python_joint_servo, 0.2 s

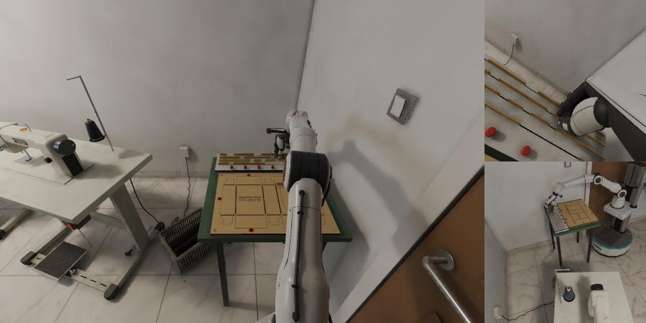R joints 34 52 50 -2 50 -29, 784 -421 852, -1 2 -100, 92 -39 -2, 0, tips 21 58 176, 34 76 178, 9 76 177, -14 57 86, -30 58 77. Torso joints 390. Base. Head -23 36. Camera 23 120 1473, 74 -31 -59, -39 -92 0
arm.servo_j([0.586, 0.911, 0.875, -0.043, 0.869, -0.509])
arm.gripper.move(0.000)
arm.move_thumb(0.021, 0.058, 0.176)
arm.move_index(0.034, 0.076, 0.178)
arm.move_middle(0.009, 0.076, 0.177)
arm.move_ring(-0.014, 0.057, 0.086)
arm.move_little(-0.030, 0.058, 0.077)
torso.move(0.390)
base.move(0.000, 0.000, 0.000)
head.move(-0.400, 0.627)

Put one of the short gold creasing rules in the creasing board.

arm.servo_j([0.587, 0.895, 0.848, -0.066, 0.918, -0.513])
arm.move_thumb(0.023, 0.076, 0.170)
arm.move_index(0.032, 0.068, 0.175)
arm.move_middle(0.008, 0.068, 0.174)
arm.move_ring(-0.014, 0.058, 0.083)
arm.move_little(-0.030, 0.058, 0.075)
